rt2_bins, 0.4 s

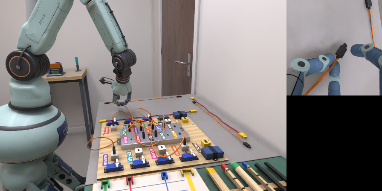R 326 42 49, -10 47 -88, 76 61 23, 20, tips 0 -8 146, 33 19 147, -8 4 147. Base. Camera 302 -831 367, 15 94 -31, 98 -17 -4

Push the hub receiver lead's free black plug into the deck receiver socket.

0 128 128 128 128 128 128 233 128 128 128 119 123 130 128 128 128 128 128 128
